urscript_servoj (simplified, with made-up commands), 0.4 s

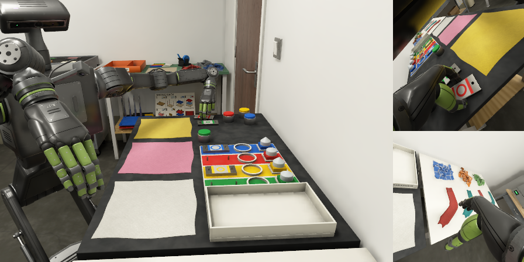R joints 95 41 -66 102 -113 96 -126, 527 -172 230, 0 0 -100, 100 0 0, 96, tips 15 -12 123, 21 106 124, 4 106 125, -13 107 122, -28 104 102. L joints -52 72 67 44 106 -112 -117, 138 691 15, 0 -3 -100, -47 88 -3, 46, tips 15 -16 124, 23 -76 125, 6 -76 125, -10 -40 64, -21 -39 58. Torso joints 346. Base. Camera 978 -369 494, -60 70 -38, 77 64 -2
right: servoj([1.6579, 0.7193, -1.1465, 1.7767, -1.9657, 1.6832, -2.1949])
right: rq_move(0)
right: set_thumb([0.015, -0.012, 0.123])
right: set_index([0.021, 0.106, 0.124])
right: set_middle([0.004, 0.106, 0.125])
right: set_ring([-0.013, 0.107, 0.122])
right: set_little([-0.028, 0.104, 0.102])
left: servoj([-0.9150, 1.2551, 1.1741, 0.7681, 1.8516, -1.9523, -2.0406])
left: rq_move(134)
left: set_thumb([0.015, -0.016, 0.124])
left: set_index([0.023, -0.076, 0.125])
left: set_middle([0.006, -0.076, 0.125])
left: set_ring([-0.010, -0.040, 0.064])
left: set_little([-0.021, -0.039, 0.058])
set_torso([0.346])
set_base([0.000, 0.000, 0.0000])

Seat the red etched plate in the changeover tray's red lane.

left: servoj([-0.9180, 1.2554, 1.1853, 0.7717, 1.8486, -1.9573, -2.0355])
left: rq_move(175)
left: set_thumb([0.017, -0.036, 0.121])
left: set_index([0.022, -0.065, 0.123])
left: set_middle([0.005, -0.065, 0.122])
left: set_ring([-0.010, -0.040, 0.059])
left: set_little([-0.021, -0.039, 0.054])
set_base([0.000, 0.000, 0.0001])
